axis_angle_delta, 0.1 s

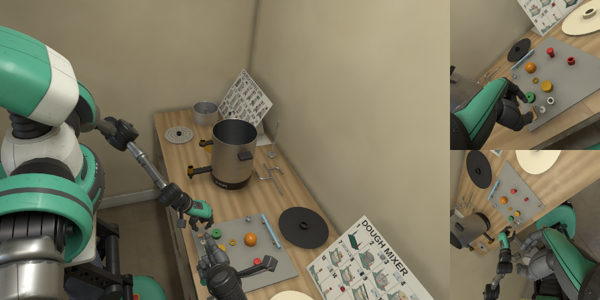R 349 -196 355, -9 99 -11, 19 -9 -98, 30, tips 15 24 125, 24 69 125, 6 69 125, -10 40 66, -22 39 60. L 388 29 103, 0 1 -100, -100 2 0, 11, tips 15 -28 123, 16 -65 125, 6 -43 74, -10 -40 65, -21 -39 59. Base. Camera 215 -615 1034, 27 72 -64, 95 -30 6

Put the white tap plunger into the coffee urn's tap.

right position: 0.0 0.0 0.0; gripper: 3.0; thumb: 0.0 0.0 0.0; index: 0.0 0.0 0.0; middle: 0.0 0.0 0.0; ring: 0.0 0.0 -0.1; little: 0.0 0.0 0.0
left position: 0.0 0.0 -0.9; gripper: 1.6; thumb: 0.0 0.3 0.0; index: -0.1 -0.3 0.1; middle: 0.0 0.0 0.1; ring: 0.0 0.0 0.0; little: 0.0 0.0 0.1
base: 0.0 0.0 0.0
